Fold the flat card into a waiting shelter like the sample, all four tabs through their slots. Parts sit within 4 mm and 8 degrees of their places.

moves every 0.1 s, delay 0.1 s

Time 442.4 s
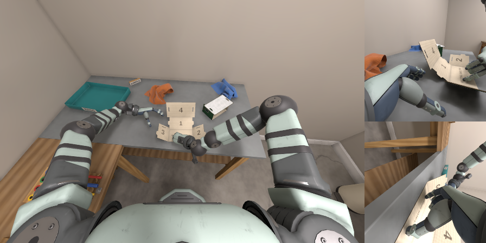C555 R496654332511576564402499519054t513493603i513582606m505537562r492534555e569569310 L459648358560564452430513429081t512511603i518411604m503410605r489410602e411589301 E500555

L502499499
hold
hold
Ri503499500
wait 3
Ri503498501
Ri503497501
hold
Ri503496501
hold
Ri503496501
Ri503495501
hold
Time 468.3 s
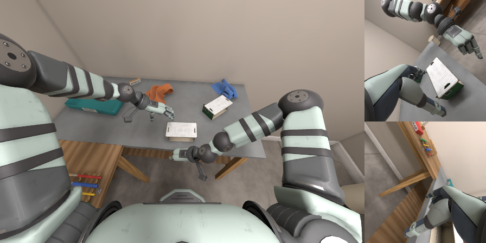C555 R494648299493598520401491510059t513490603i513585605m505537562r492534555e577561306 L474616337510599507401510496081t513510603i518411604m503410605r489410602e432521290 E500555

hold
hold
hold
hold
hold
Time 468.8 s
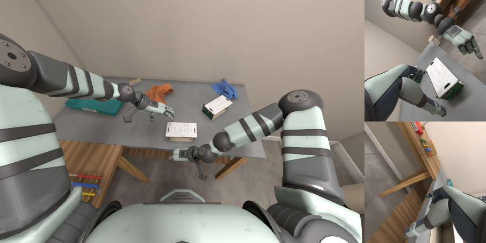C555 R494648299493598520401491510059t513490603i513585605m505537562r492534555e577561306 L474616337510599507401510496081t513510603i518411604m503410605r489410602e432521290 E500555

hold
hold
hold
hold
hold
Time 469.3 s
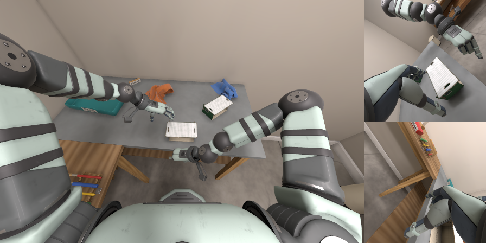C555 R494648299493598520401491510059t513490603i513585605m505537562r492534555e577561306 L474616337510599507401510496081t513510603i518411604m503410605r489410602e432521290 E500555

hold
hold
hold
hold
hold
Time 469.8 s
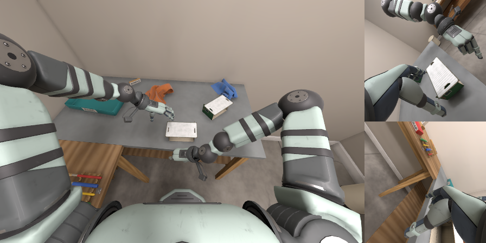C555 R494648299493598520401491510059t513490603i513585605m505537562r492534555e577561306 L474616337510599507401510496081t513510603i518411604m503410605r489410602e432521290 E500555

done
